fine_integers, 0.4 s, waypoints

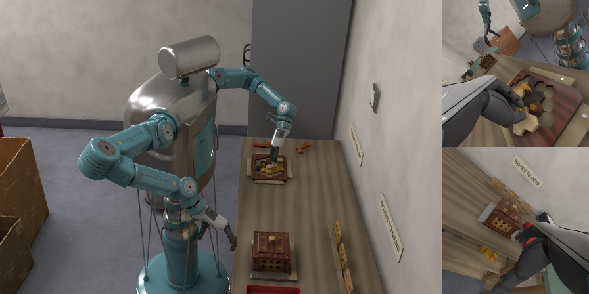R 326 -372 104, 0 0 -100, 100 0 0, 96, tips 15 -12 123, 21 106 124, 4 106 125. L 356 269 40, -1 -3 -100, -6 100 -3, 7, tips 15 -33 124, 23 -54 125, 7 -56 125. Base. Camera 719 -1371 1136, -30 79 -53, 93 36 0
32645,-37205,10442,-22203,-22223,6,9600,1502,-1200,12308,2122,10562,12426,404,10631,12533,35643,26901,4022,880,-31276,432,694,1524,-3298,12441,2349,-5408,12513,682,-5577,12540,0,0,0

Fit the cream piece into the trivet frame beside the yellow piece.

32631,-37200,10448,-22203,-22225,4,9600,1500,-1198,12309,2123,10560,12426,403,10630,12534,35662,26953,3095,872,-31278,430,329,1515,-3492,12347,2310,-5262,12459,672,-5460,12492,-5,16,1
